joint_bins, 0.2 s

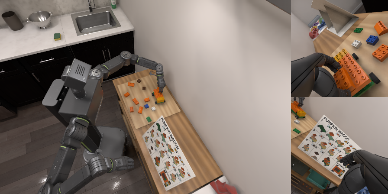R joints 122 100 -90 131 -78 80 -170, 359 -339 1152, 0 0 -100, 91 42 0, 81, tips 13 -10 103, 18 89 104, 3 90 105, -11 90 102, -24 88 86. L joints 75 62 -86 70 122 -63 -71, 547 360 921, -1 1 -100, -38 92 1, 42, tips 12 -12 104, 20 -67 105, 5 -67 105, -8 -35 48, -18 -35 43. Torso joints 741. Base. Camera 480 -497 2068, -4 55 -83, 99 10 2

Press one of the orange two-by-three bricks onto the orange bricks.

128 128 128 128 128 128 128 255 128 128 128 128 128 128 128 128 128 128 128 128 128 128 128 126 127 128 126 129 129 126 85 129 118 122 128 134 126 128 133 126 128 128 128 128 128 128 128 128 128 128
